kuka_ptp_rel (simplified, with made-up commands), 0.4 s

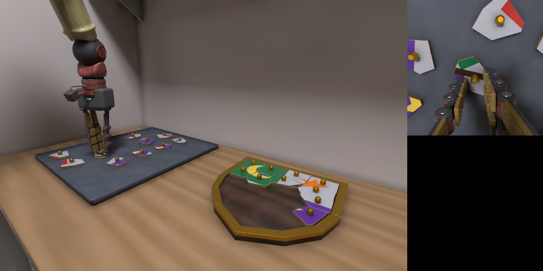R joints -8 28 41 86 0 26 -1, 575 75 37, -1 0 -100, -15 99 0, 24. Torso joints 339. Base. Camera 127 -460 265, 88 37 -29, 39 -92 1

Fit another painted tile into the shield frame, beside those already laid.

PTP_REL {A1 0.14, A2 0.09, A3 0.18, A4 0.00, A5 0.47, A6 -0.55, A7 -0.24}
GRIP(0.0)
